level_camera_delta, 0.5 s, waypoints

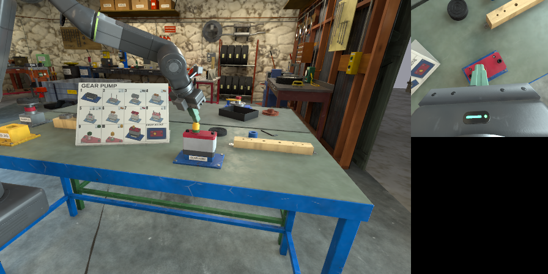R -29 202 717, 30 85 43, 82 0 -58, 0. Base. Camera 367, 1 36 93, 100 -2 0

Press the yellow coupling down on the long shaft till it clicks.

R500497500500500500536 B500500500
